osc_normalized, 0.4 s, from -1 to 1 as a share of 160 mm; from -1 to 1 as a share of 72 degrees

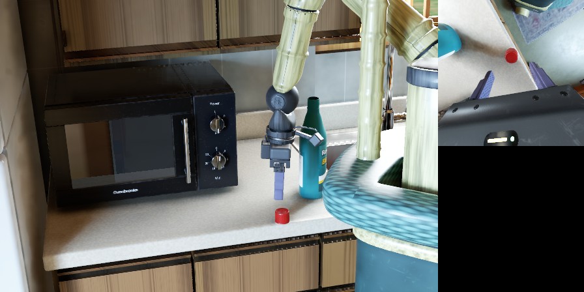R 72 419 260, -1 4 -100, -89 -46 -1, 76. Camera -1191 -263 913, 78 52 -35, 55 -84 -4

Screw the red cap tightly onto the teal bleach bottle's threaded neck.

[-0.009, -0.045, -0.087, -0.014, -0.001, 0.009, -0.38]
